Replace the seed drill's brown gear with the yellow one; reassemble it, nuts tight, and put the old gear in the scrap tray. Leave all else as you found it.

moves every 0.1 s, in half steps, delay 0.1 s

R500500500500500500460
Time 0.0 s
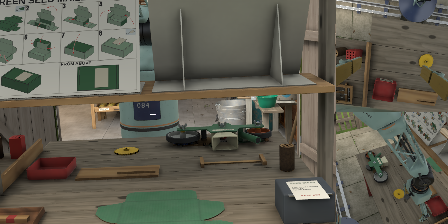C512 R406578692500600500600500499176e432396752

R510500501500496500460
R524500504500488500460
R544500506500480500460
R560500507500472500460
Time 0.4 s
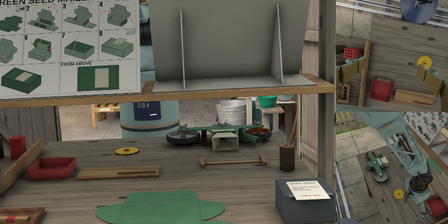C512 R409578692500600500600500505151e433395752

R570500508500468500460
R573498510500466500460
R574500509500466498460
R572500508500466498460
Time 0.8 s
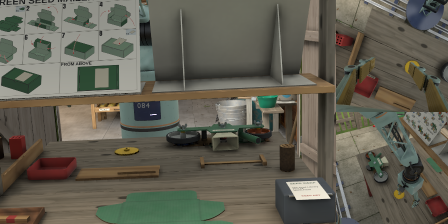C512 R425578694499600500595501530103e442393752

R572500508500466498460
R573498511502466496460
R574500509502466496465
R572502508500466496500
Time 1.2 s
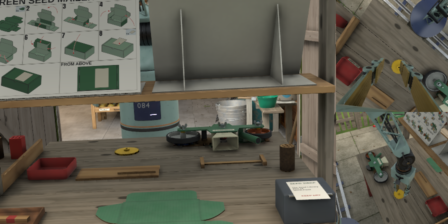C512 R443578696499600500582501557038e454391753

R573500511500466498500
R572500508500466498500
R574500509500466496500
R571500510502466496500
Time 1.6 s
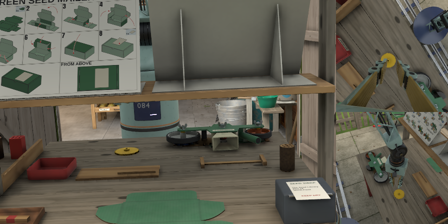C512 R457578698498600500567501574032e462390753

R574500509500466496500
R574500507500466496500
R571500510500466498500
R571500510500466498500
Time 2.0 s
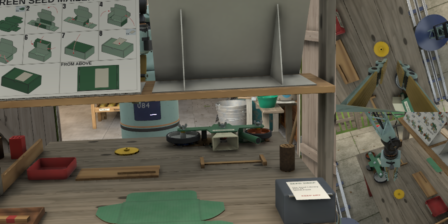C512 R473578700499600500545501589032e472389754

R574500509502466496500
R572500508502466496500
R572502508500466496500
R571502510500466496500
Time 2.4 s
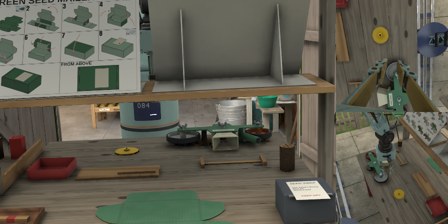C512 R489579702499600500520500598032e482389755

R567508510500466496500
R564518508500466496500
R556532507502468498500
R546546504502470498500
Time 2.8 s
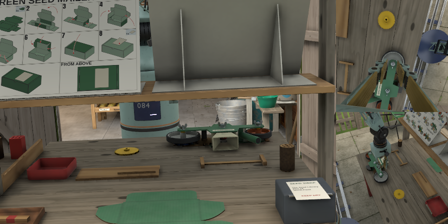C512 R504581704499600500493500600032e491390755

R530550503500474496500
R514544503500482496500
R504530500498490496500
R502516500
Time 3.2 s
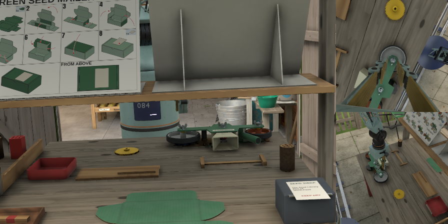C512 R510591705499600501476499597032e498396747

hold
R500500500500500500500
hold
hold
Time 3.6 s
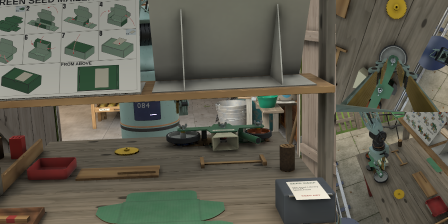C512 R510593705500600500475500597032e498398745

hold
R500510504
R501522510
R501528508
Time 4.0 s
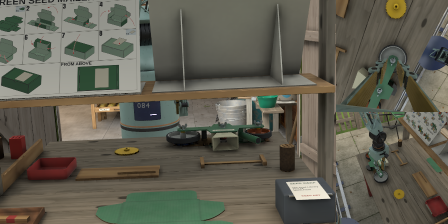C512 R510594705500600500475500597032e498398745

R502526504
R500518502
R500508500
hold
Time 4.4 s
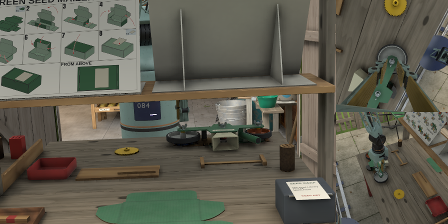C512 R510599706500600500475500597032e500402741

hold
R500516500
R500530500
R500536500
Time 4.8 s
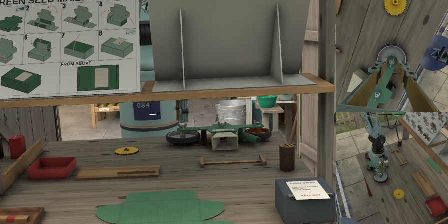C512 R510601706500600500475500597032e500403739

R500528500
R500516500
hold
hold
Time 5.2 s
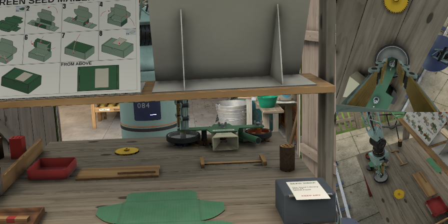C512 R510607706500600500475500597032e502407734

hold
R500500500500500500468
hold
hold
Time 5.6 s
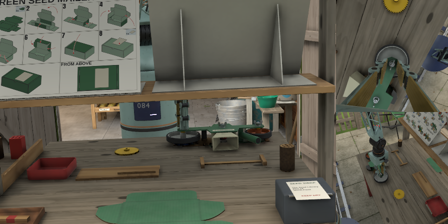C512 R510606706500600500475500597028e502407735

hold
hold
hold
R500500500500496500500
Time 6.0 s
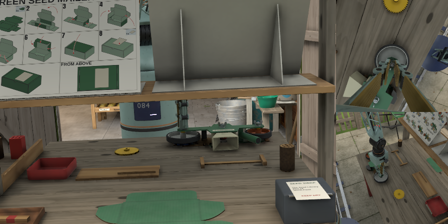C512 R510606706500600500475500597014e502407735

R500500500500470500500
R500500500500440500500
R500500500500426500500
R500500500500424500500
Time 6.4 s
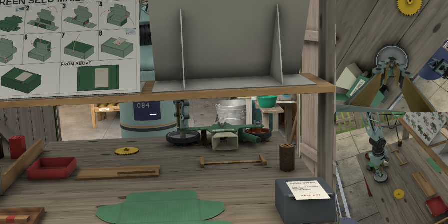C512 R510606706500600500448500585015e502407735

R500500500500426500500
R500500500500426500500
R500500500500426500500
R500500500500426500500
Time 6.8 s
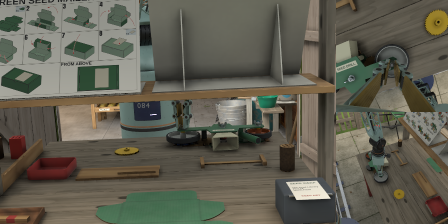C512 R510606706500600500410500543015e502407735

R500500500500426500500
R500500500500432500500
R500500500500458500500
hold
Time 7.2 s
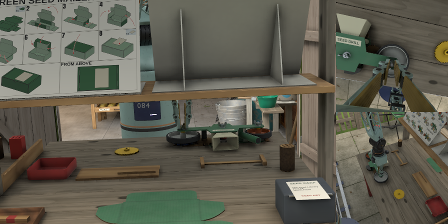C512 R510606706500600500400500492015e502407735

hold
hold
R500500500500506498526
R500500500500514500500
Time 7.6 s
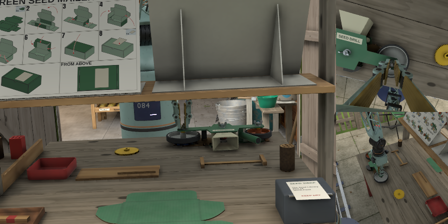C512 R510606706500600500400500490015e502407735

R500500500500526500500
R502500500500538500500
R498500500500556500500
R500500500500570500500
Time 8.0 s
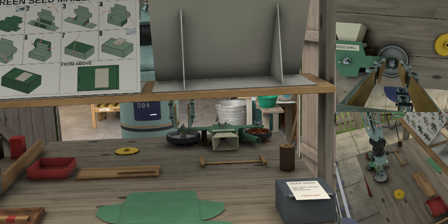C512 R510606706500600500401500514041e502407735

R500500500500578500500
R500500500500578500500
R500500500500578500500
R500500500500578500500
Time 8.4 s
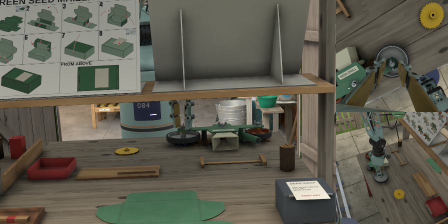C512 R510606706500600500426500567041e502407735

R500500500500578500500
R500500500500578500500
R500500500500578500500
R500500500500578500500
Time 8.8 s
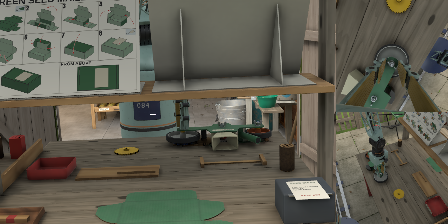C512 R510606706500600500477500597041e502407735

R500500500500578500500
R500500500500578500500
R500500500500578500500
R500500500500578500500
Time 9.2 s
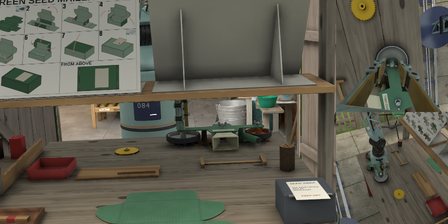C512 R510606706500600500537500593041e502407735

R500500500500576500500
R500500500500576498500
R500500500500578498500
R500500500500578500500
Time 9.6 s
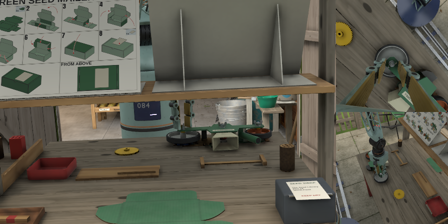C512 R510606706500600500583500555041e502407735

R500500500500576500500
R500500500500576500500
R500500500500578500500
R502500500500578500500
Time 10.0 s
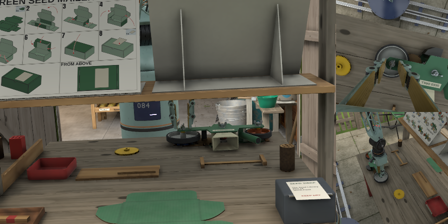C512 R510606706500600500600500499041e502407735

R500500500500578500500
R500500500500578500500
R500500500500578498500
R500500500500578498500
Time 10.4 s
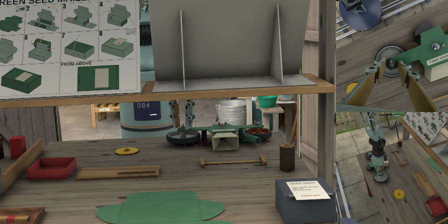C512 R510606706500600500581500442041e502407735

R498500500500578500500
R500500500500576500500
R500500500500578500500
R500500500500578500500
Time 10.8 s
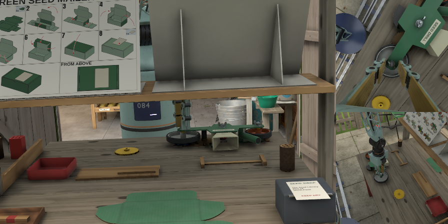C512 R510606706500600500534500406041e502407735

R500500500500578500500
R500500500500578500500
R500500500500576498500
R500500500500576498500
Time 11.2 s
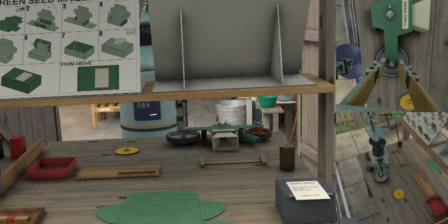C512 R510606706500600500474500403041e502407735

R500500500500578500500
R502500500500578500500
R500500500500576500500
R498500500500566500500
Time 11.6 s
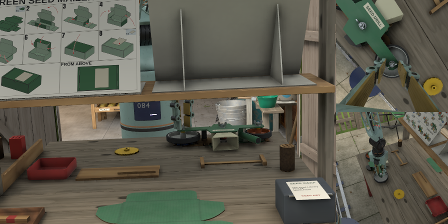C512 R510606706500600500419500441041e502407735

R500500500500538500500
hold
hold
R500500500500498500460
